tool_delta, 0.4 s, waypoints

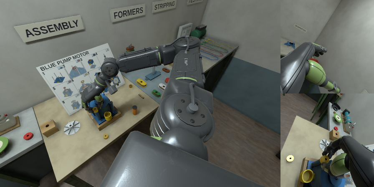R -213 463 358, -3 100 -1, -93 -3 -38, 16, tips 15 32 124, 24 63 126, 6 63 125, -10 41 57, -21 41 52. L -516 16 -209, -75 16 64, 66 29 69, 96, tips 15 12 123, 21 -106 124, 4 -106 125, -13 -107 122, -28 -104 102. Base. Head -65 45. Camera 1428, 0 71 70, 100 0 0

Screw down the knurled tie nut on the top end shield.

R500500501496497561485t504521492i497486495m500492497r499501499l500500500 L500500500 B500500500
